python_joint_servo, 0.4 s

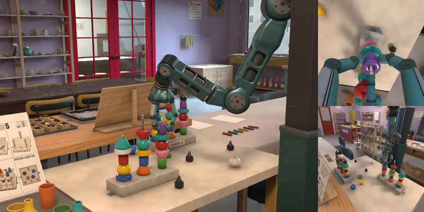R joints -58 17 108 -35 -101 -132, 344 307 208, 0 0 -100, -100 8 0, 31, tips 0 -24 152, 21 12 152, -20 12 152. Torso joints 783. Base. Camera -886 930 549, 88 -44 -19, -45 -89 -1
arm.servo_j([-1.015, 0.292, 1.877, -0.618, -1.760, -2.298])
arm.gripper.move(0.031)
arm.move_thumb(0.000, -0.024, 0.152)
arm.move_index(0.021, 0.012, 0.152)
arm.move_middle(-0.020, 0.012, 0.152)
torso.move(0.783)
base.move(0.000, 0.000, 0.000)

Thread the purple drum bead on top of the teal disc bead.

arm.servo_j([-0.959, 0.271, 2.059, -0.687, -1.911, -2.315])
arm.gripper.move(0.046)
arm.move_thumb(0.000, -0.034, 0.152)
arm.move_index(0.029, 0.017, 0.152)
arm.move_middle(-0.030, 0.017, 0.152)
